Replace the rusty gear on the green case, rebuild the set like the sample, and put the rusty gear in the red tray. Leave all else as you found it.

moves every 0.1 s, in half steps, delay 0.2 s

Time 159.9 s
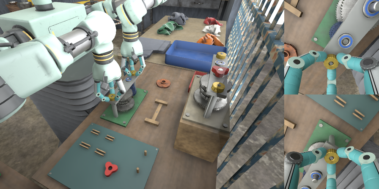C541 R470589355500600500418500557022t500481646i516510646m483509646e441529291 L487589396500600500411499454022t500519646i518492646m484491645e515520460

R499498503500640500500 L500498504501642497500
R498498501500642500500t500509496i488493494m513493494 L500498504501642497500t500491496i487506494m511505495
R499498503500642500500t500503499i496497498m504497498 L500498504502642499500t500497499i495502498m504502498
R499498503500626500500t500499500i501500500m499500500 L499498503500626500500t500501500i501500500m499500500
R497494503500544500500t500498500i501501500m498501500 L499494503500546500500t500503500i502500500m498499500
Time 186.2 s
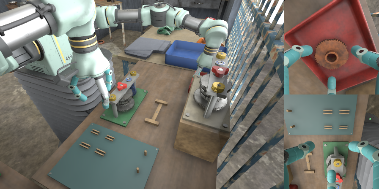C541 R466570334500600500441500581071t500456646i538522646m462522646e421523282 L574607407500600500590500456082t500549646i543476646m457476647e519541453

L459414520
L449408524
L446414525
L449428524
L454444520
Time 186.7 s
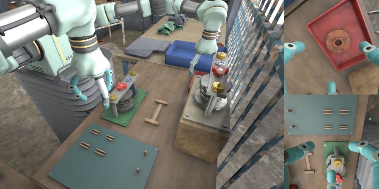C541 R466570334500600500441500581071t500456646i538522646m462522646e421523282 L566589411501600500590499456111t500563646i555468647m445468647e517528464

L463464516
L473480513
L484490508
hold
hold
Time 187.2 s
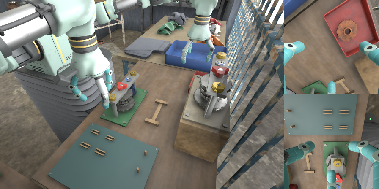C541 R466570334500600500441500581071t500456646i538522646m462522646e421523282 L558580414501600500590500456111t500564646i555468647m445468647e516523472

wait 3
L498498501
L500498500
hold
R498498501
hold
